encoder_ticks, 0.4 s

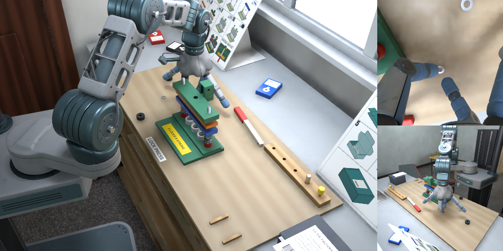R joints 36 -79 42 83 0 55 9, 530 212 46, 0 0 -100, 83 56 0, 13, tips 0 -16 157, 124 0 138, 0 16 157, -124 0 138. Torso joints 540. Base. Camera 217 -793 826, 21 72 -66, 96 -29 -2
2460,1150,2529,2989,2048,2677,2147,13,0,-16,157,124,0,138,0,16,157,-124,0,138,540,0,0,2048

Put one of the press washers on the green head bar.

2461,1150,2533,2990,2048,2671,2147,13,0,-16,157,124,0,138,0,17,158,-123,0,138,540,0,0,2048
